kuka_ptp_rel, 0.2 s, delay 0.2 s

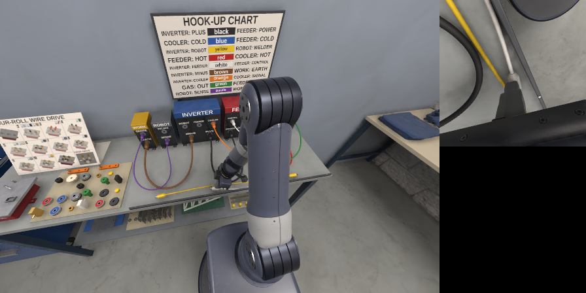R joints -5 36 119 46 29 -120, 367 106 34, 2 36 -93, -99 11 2, 0. Torso joints 573. Base. Head -8 48. Camera 19 143 717, 66 -9 -74, -14 -99 0

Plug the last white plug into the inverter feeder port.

PTP_REL {A1 0.07, A2 -0.67, A3 -0.06, A4 -0.86, A5 0.55, A6 0.93}
GRIP(27.0)
